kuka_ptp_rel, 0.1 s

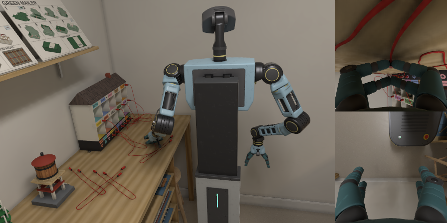R joints -6 32 -44 91 20 -64 -48, 265 -200 727, 0 0 -100, 0 100 0, 112, tips 19 -66 131, 19 66 131, -19 66 131, -19 -66 131. L joints -49 1 24 113 -8 -25 -53, 249 472 856, 56 46 -69, -63 77 0, 2, tips 19 8 109, 19 -10 109, -19 -6 107, -19 5 107. Torso joints 860. Base. Camera -1249 -124 1681, 89 28 -36, 27 -96 -8

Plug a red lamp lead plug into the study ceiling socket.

L: PTP_REL {A1 -0.99, A2 0.37, A3 0.22, A4 1.87, A5 0.66, A6 -1.13, A7 0.09}
L: GRIP(0.0)
L: SET_thumb({thumb_x 0.0, thumb_y 1.0, thumb_z 0.5})
L: SET_index({index_x 0.0, index_y -1.0, index_z 1.0})
L: SET_middle({middle_x 0.0, middle_y -1.0, middle_z 0.9})
L: SET_ring({ring_x 0.0, ring_y 1.0, ring_z 0.9})
